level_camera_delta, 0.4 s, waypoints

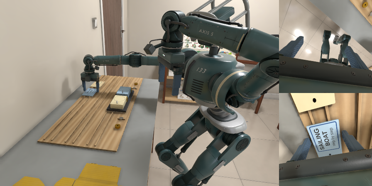R -320 532 1141, -1 100 -1, 99 1 -16, 83. L 105 252 594, 0 100 0, -27 0 96, 110. Base. Camera 560, 1 43 90, 100 -2 0

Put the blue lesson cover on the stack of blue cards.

R500498500500500500480 L500500500 B500500500
